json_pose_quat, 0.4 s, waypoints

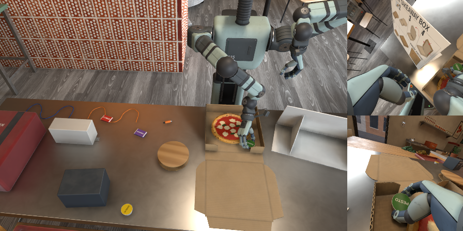R 459 70 23, 35 39 -86, 75 -66 1, 39, tips 13 13 104, 20 65 105, 6 64 105, -8 36 47. L 282 193 312, 2 -57 -82, 1 -82 57, 20, tips 13 -23 104, 18 -56 105, 3 -56 105, -11 -56 102. Base. Camera 1273 -179 1016, -70 -10 -71, -11 99 -4
{"right": {"position": [0.459, 0.070, 0.023], "rotation": [0.108, -0.878, -0.397, -0.246], "gripper": 0.039, "thumb": [0.013, 0.013, 0.104], "index": [0.020, 0.065, 0.105], "middle": [0.006, 0.064, 0.105], "ring": [-0.008, 0.036, 0.047]}, "left": {"position": [0.282, 0.193, 0.312], "rotation": [0.298, 0.954, 0.006, 0.006], "gripper": 0.020, "thumb": [0.013, -0.023, 0.104], "index": [0.018, -0.056, 0.105], "middle": [0.003, -0.056, 0.105], "ring": [-0.011, -0.056, 0.102]}, "base": [0.000, 0.000, 0.000]}

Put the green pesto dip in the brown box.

{"right": {"position": [0.459, 0.070, 0.021], "rotation": [0.109, -0.877, -0.397, -0.246], "gripper": 0.024, "thumb": [0.014, 0.023, 0.103], "index": [0.020, 0.060, 0.105], "middle": [0.005, 0.060, 0.104], "ring": [-0.008, 0.035, 0.048]}, "left": {"position": [0.282, 0.192, 0.312], "rotation": [0.298, 0.954, 0.005, 0.007], "gripper": 0.021, "index": [0.018, -0.055, 0.105], "ring": [-0.011, -0.057, 0.102]}}
